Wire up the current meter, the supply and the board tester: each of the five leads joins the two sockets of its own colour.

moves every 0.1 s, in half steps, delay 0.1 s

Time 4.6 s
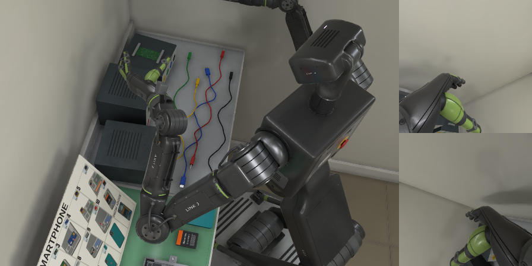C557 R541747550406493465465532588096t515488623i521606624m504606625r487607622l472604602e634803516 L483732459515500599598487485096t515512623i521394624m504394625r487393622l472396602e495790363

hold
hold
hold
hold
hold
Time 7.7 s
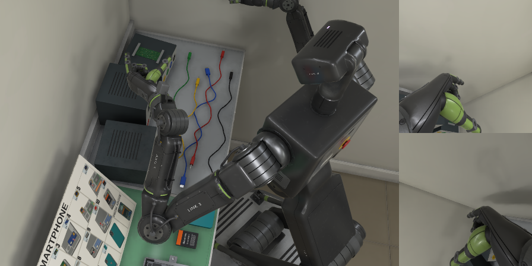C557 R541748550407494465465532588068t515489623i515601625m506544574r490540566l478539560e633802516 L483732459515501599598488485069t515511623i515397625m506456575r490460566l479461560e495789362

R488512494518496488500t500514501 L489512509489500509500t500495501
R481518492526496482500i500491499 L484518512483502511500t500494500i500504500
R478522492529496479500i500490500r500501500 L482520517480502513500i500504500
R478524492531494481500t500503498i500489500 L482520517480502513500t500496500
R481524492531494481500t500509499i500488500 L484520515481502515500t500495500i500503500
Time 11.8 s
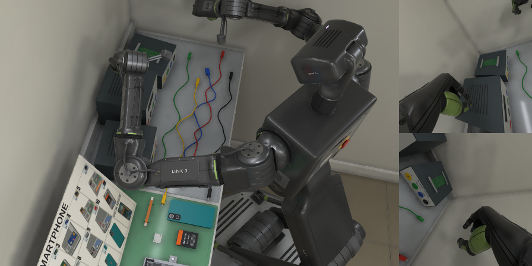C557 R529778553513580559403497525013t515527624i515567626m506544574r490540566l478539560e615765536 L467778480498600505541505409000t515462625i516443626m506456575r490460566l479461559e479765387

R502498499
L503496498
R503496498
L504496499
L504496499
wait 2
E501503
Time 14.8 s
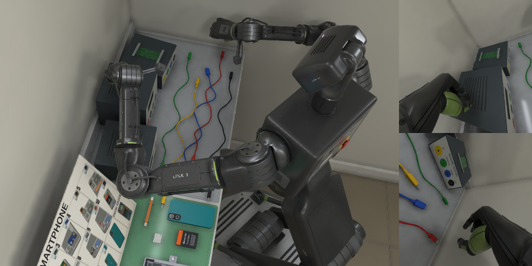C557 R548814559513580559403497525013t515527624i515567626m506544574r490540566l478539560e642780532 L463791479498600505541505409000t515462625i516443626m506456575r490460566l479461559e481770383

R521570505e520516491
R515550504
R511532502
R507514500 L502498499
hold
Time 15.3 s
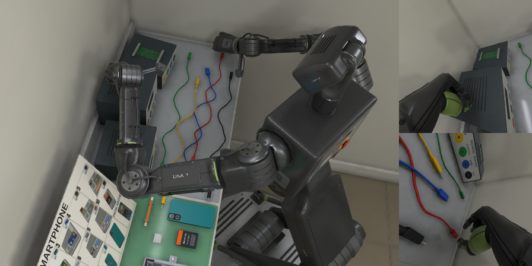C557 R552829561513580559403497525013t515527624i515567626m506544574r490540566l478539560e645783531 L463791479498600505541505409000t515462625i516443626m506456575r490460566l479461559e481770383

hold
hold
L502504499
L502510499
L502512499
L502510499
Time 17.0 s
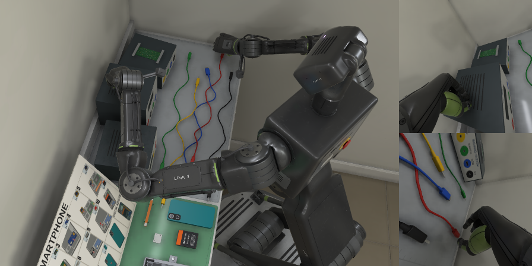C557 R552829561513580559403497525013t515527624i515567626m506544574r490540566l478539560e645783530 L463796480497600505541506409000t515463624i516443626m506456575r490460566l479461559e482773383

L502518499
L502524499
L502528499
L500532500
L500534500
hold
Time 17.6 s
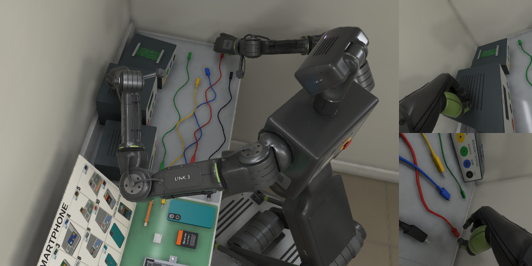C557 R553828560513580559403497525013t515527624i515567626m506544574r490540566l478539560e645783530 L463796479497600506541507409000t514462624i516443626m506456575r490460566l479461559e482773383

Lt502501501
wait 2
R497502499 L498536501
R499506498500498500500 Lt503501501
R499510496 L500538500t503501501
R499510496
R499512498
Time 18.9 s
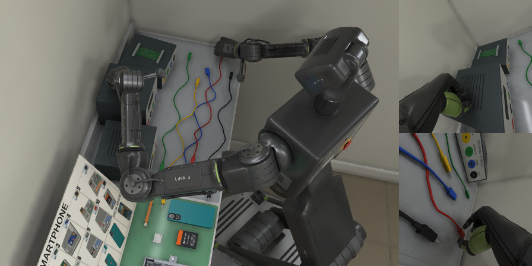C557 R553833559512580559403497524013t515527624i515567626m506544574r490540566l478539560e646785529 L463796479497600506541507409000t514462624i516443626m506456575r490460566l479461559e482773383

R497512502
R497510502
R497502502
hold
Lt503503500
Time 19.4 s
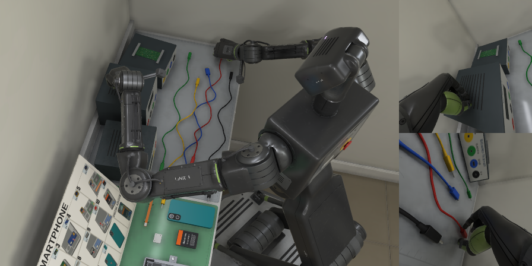C557 R553834559512580559403497524013t514527624i515567626m506544574r490540566l478539560e645785529 L463796479497600506541507409000t515462625i516443626m506456575r490460566l479461559e482773383

Rt501500500
Lt504503500
hold
hold
R495500503497498499500
R493500507t501504500i500496500
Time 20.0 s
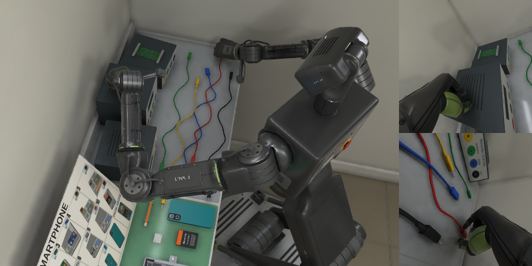C557 R553834559512580559403497524014t515526624i515567626m506544574r490540566l478539560e645785529 L463796479497600506541507409000t515463624i516443626m506456575r490460566l479461559e482773383

R493502507t500505500i500494500
R495502503t500505500
Rt500505500i500494500 Lt504503501
Rt501504500i501494500
Rt500504500i501494500
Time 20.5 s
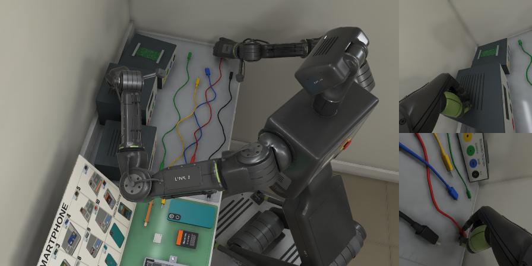C557 R553834560512580559403497523004t515533624i516559626m506544574r490540566l478539560e645785529 L463796479497600506541507409000t515463624i516443626m506456575r490460566l479461559e482773383

Rt500504500i501493500
Rt500502499i500495498
Rt501509497i502489496m500500498r500500498l501500498 Lt503503502
Rt502515495i503484493m500500497r500500497
Rt502519494i503484493m500500497l501501497
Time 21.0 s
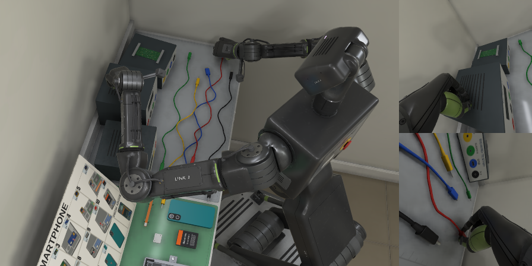C557 R553834560512580559403497523001t515533624i516555626m506544573r490540564l479539558e645785529 L463796479497600506541507409000t515463624i516443626m506456575r490460566l479461559e482773383

R493488493500496500500t502519494i503483493m500500497r500500497l501500497
R486470480500492500500m500500497r500500497
R478456464500484500500m500500497l500500498
R470448450499474498500m500500497r500500497l500500498
R467454438499468498500
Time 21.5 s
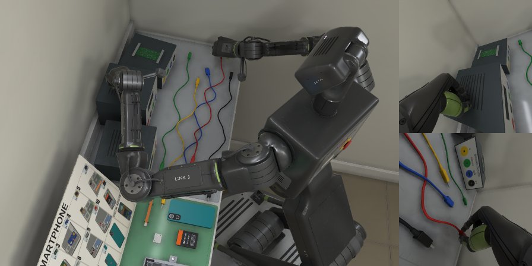C557 R548826552505580559401497511000t514535624i518556626m506544568r490540561l479539555e645782531 L463796479497600506541507409000t515463624i516443626m506456575r490460566l479461559e482773383

R463464433500464500500t504517494m500500497r500501497l500501498
R462470431500462500500
R462470431500462500500
R462476431500462500500m500501497r500501498l500501498
R462480431500462500500e477486509
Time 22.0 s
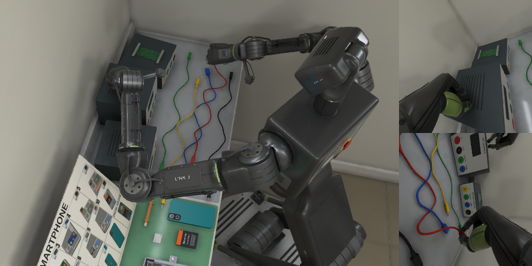C557 R538817533484580558403497476000t515535624i518556626m506544565r490541558l478540553e641780533 L463796479497600506541507409000t515463624i516443626m506456575r490460566l479461559e482773383

R461488430499462498500
R461494430497462499500t504517494r499501499l500501499
R460498428498462501500
R459498431500462500500
R458500429500462500500
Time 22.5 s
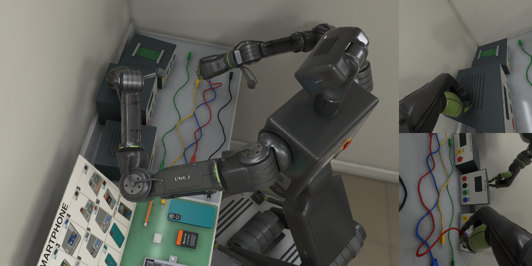C557 R527814513464580549417498444001t515535624i518556626m506545563r490542556l478542551e632778534 L463796479497600506541507409000t515463624i516443626m506456575r490460566l479461559e482773383

R458502429497462499500
R460502428497462499500
R459500431500462500500
R458506429500462500500
R457512428500464500500t505517494r500501500
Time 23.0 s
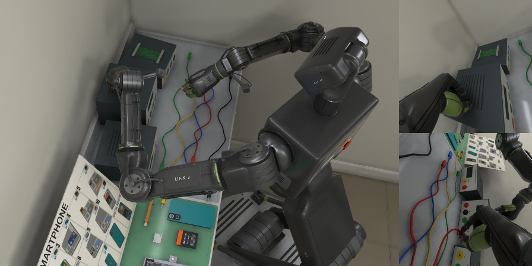C557 R516815492450580533443498418001t515535624i518556626m506545563r490542556l478542551e617776533 L463796479497600506541507409000t515463624i516443626m506456575r490460566l479461559e482773383

R457518428498464501500
R457524428497462499500
R456528430499464498500
R457530435500466500500
R459528451500474500500e445500470
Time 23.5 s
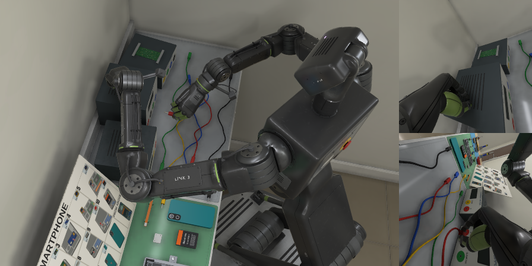C557 R504821471442580514473497404001t516535624i518556626m506545563r490543556l478542551e600775526 L463796479497600506541507409000t515463624i516443626m506456575r490460566l479461559e482773383

R459528470498482501500e455504470
R468524488498490501500
R476520500
R486510505
R495504506500500500500 Lt502504501
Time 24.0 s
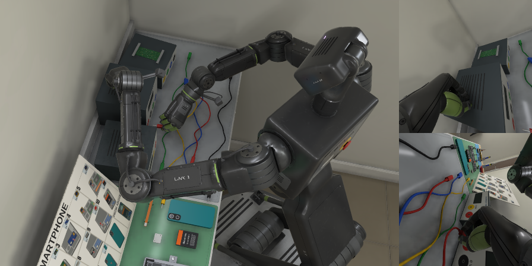C557 R496827467440580509482497402001t516534624i518556626m506545563r490543556l478542551e592777520 L463796479497600506541507409000t516463625i516443626m506456575r490460566l479461559e482773383

hold
R499500503
hold
L503538501
hold
R498500504t505518493
R495500506500502500500
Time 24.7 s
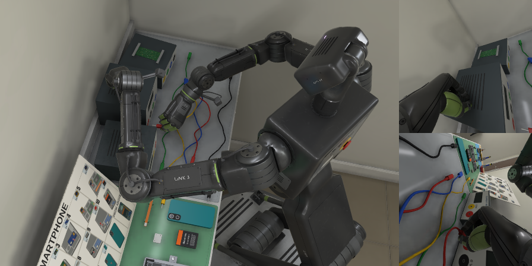C557 R496827467440580509482497402001t516535624i518556626m506545563r490543556l478542551e592777520 L463796479497600506541507409000t516463624i516443626m506456575r490460566l479461559e482773383

R490498507500506500500 Lt501503502
R489498508500506500500
R489500508500504500500
R489500508t502517494 Lt501504501
R487500506500502500500
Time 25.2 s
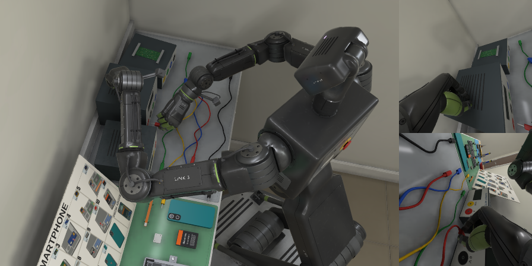C557 R494827468441580511478497402001t518535624i518556626m506545563r490543556l478542551e591776520 L463796479497600506541507409000t515462625i516443626m506456575r490460566l479461559e482773383

R487500506
R489500505
R491500504
Lt501504501
R498502504500500500500
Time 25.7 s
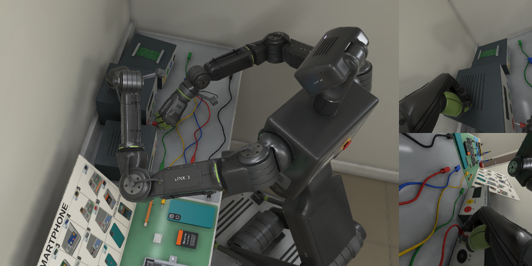C557 R492827469441580511477497403001t519535624i518556626m506545563r490543556l478542551e589776519 L463796479497600506541507409000t515462624i516443626m506456575r490460566l479461559e482773383

Lt501504501
hold
hold
Rt500517494
hold
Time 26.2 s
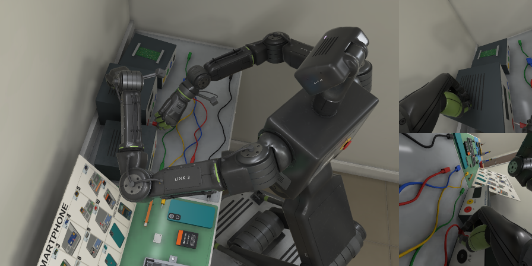C557 R492827469441580511477497403001t519535624i518556626m506545563r490543556l478542551e590776519 L463796479497600506541507409000t515463624i516443626m506456575r490460566l479461559e482773383

hold
R503500505
R511502505
R509504503
Lt501504501
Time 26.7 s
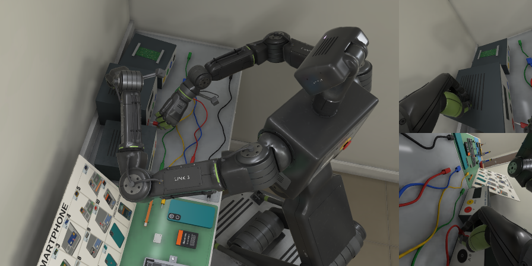C557 R494827469441580512477497403001t517535624i518556626m506545563r490543556l478542551e591777520 L463796479497600506541507409000t515463624i516443626m506456575r490460566l479461559e482773383

hold
R499500503
hold
R498500504498496501500
R497498502498492501500
R497498502500488500500 Lt501503502
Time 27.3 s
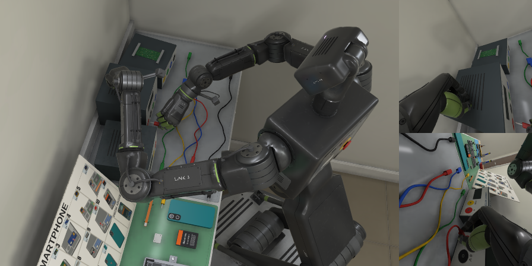C557 R494827469440580509480497402001t517535624i518556626m506545563r490543556l478542551e591777520 L463796479497600506541507409000t515463624i516443626m506456575r490460566l479461559e482773383

R497498502500488500500
R493500505500492500500
R491500504
R491502504
R490500502
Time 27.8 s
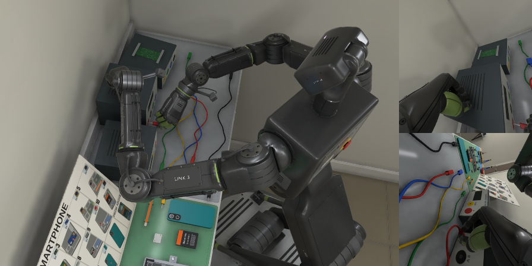C557 R492826469440580506486497401001t517535624i518556626m506545563r490543556l478542551e590778518 L463796479497600506541507409000t515463625i516443626m506456575r490460566l479461559e482773383

R492500503
hold
hold
Rt501521492i502479490
Rt503531486i505469483m500500501l501500501
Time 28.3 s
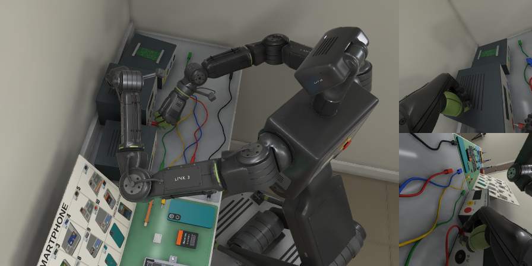C557 R491826469440580506486497401001t517535624i518556626m506545563r490543556l478542551e589778518 L463796479497600506541507409000t515462625i516443626m506456575r490460566l479461559e482773383

R492502506t503534483i505466480
R486500505i504466480
R483500507t504534483m500500499
R481500508l500500499 Lt502504501
R481498508
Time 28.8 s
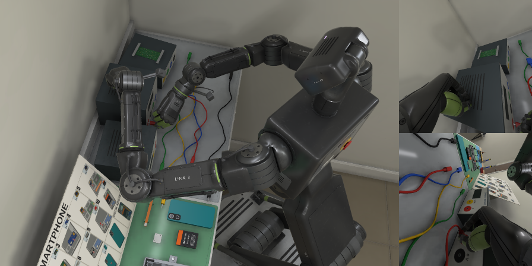C557 R490826469440580506487497401000t518536624i517556626m506545563r490543556l478542551e588778516 L463796479497600506541507409000t515462624i516443626m506456575r490460566l479461559e482773383

R480498509 Lt502505501
R476498512
R475498513
R476500512 L498540501
R478500510
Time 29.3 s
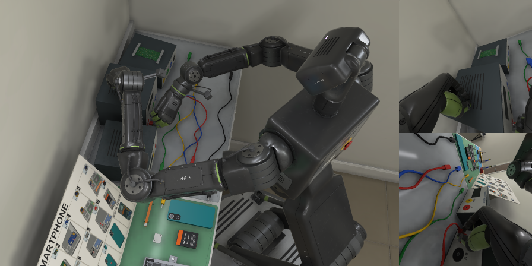C557 R488826470441580505487497401000t522536624i517555626m506545563r490543556l478542551e586778515 L463796479497600506541507409000t514462624i516443626m506456575r490460566l479461559e482773383

Lt503505502
R481500511
R482500510t497530485i506468482 L498542501t504506502
R490502507t496524490i505474487
R497502502t496516494i502482492
R497502502t499506498i501494498
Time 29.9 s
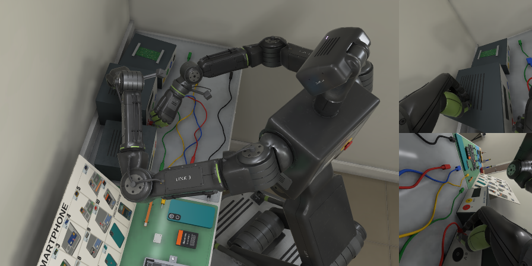C557 R488826469440580506487497401000t522536624i516556625m506545562r490543556l478542551e587778515 L463796479497600506541507409000t515463624i516443626m506456575r490460566l479461559e482773383

Rt502500500i501501500
Rt501498500i500503500 L503542501
Rt501496500i500505500 L503540501
R497502502 Lt502504502
hold
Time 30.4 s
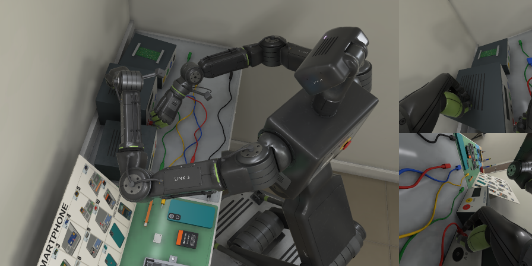C557 R488826470440580506486497401005t523532624i516559626m506545562r490543556l478542551e587778516 L463796479497600506541507409000t516463624i516443626m506456575r490460566l479461559e482773383

Rt498500500i500502500m500500502r500499502l500499501
R502502503t495501500m500497504r500500504l501497503
R511502502t494500501i499501500m500500506r500499504l500499504
R520504501t495500501i499501500m500498506r500498506l501499503e512494514 Lt501504501
R523506501t497500500m500500503r500498505l501499503
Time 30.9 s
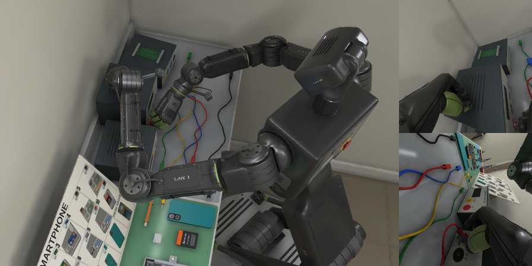C557 R490826469440580506486497401007t518531624i516562626m506543567r490542560l478540554e588777517 L463796479497600506541507409000t516463625i516443626m506456575r490460566l479461559e482773383

R522506500m500500502r500499504l501498503
R516508501t499500500m500500502 Lt501503501
Rt499500500r500500502l500500502
Rm500500502
Rt499505500i500494500m500501504l500501502
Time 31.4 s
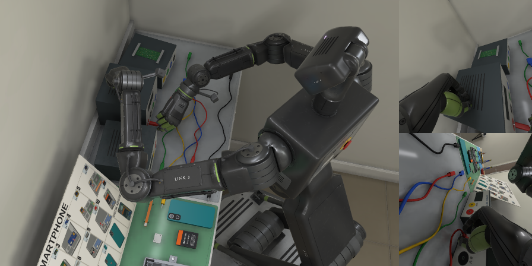C557 R494828469440580506486497401007t515531624i515563626m507543571r490540565l479539558e591778519 L463796480497600506541507409000t515463625i516443626m506456575r490460566l479461559e482773383

R497500502
Rt500505500i501494500 Lt501503501
Rt500505500i501494500
Rt500505500i501494500
Rt500505500i501494500
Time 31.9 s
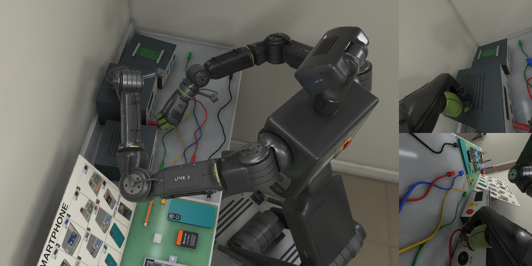C557 R494828469440580506486497401000t515537625i516556626m507544575r490540566l478539559e591778519 L463796480497600506541507409000t515463625i516443626m506456575r490460566l479461559e482773383

Rt500505498i501493498m500500499
Rt501511496i502488496m500500497r500500497l501500498
Rt501512496i502487496
Rm500500497r500500497l501501497
Rm500500497r500500497
